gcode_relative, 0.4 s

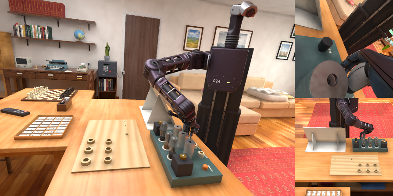R 323 -110 859, 2 3 -100, -98 19 -2, 19, tips 13 22 104, 21 53 105, 5 54 106, -8 36 47, -18 35 42. Base. Camera 1074 27 1259, -85 -44 -28, -48 88 8

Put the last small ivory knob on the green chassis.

G91 G1 X0.0 Y0.0 Z0.0 A0.0 B0.0 C0.0 S38.6
M100 (thumb) 0.3 -8.4 0.2
M100 (index) 0.2 10.1 0.0
M100 (middle) 0.1 10.5 0.0
M100 (ring) 0.1 -2.1 5.1
M100 (little) -0.2 -2.0 4.1
